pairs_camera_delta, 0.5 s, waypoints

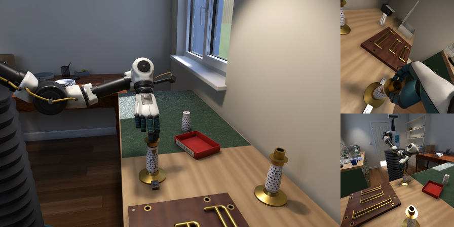R -62 71 790, -2 93 37, 23 37 -90, 32, tips 15 24 124, 24 70 125, 6 71 126, -10 40 66, -22 39 59. Base. Camera 526, 2 -93 -37

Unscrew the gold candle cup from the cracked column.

position x=+1 y=+0 z=+1 rotation rx=+0.1 ry=-5.3 rz=-1.9 grip=-23 thumb thumb_x=+2 thumb_y=+18 thumb_z=-4 index index_x=-2 index_y=-10 index_z=-2 middle middle_x=+0 middle_y=-11 middle_z=-3 ring ring_x=+0 ring_y=+0 ring_z=-2 little little_x=+1 little_y=+0 little_z=-2 | base forward=+0 left=+1 turn_left=+0.0
